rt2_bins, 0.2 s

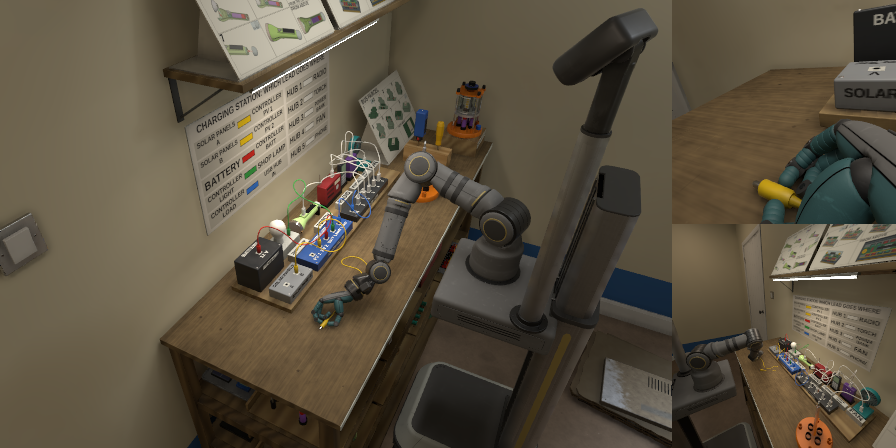R 432 317 1, -10 81 -58, 99 13 1, 6, tips 15 25 91, 15 50 92, 5 37 63. Base. Camera 10 1081 1002, 36 -72 -60, -89 -45 0

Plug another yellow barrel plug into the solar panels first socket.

0 128 128 128 128 128 128 236 128 128 128 128 126 128 128 128 128 128 128 128
